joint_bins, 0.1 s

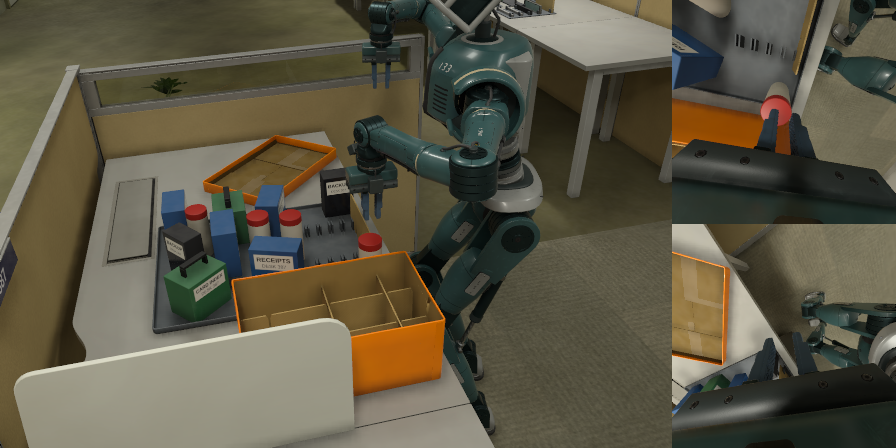R joints 128 76 -104 140 -67 98 -26, 274 -267 319, 1 0 -100, -100 0 -1, 26. L joints 94 81 -97 137 -92 87 -19, 302 295 202, 0 -1 -100, -96 -26 0, 17. Torso joints 400. Base. Camera 294 1526 949, 6 -84 -53, -100 -5 -4

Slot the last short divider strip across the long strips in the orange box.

128 128 128 128 128 128 128 60 131 106 125 126 130 124 147 39 128 128 128 128
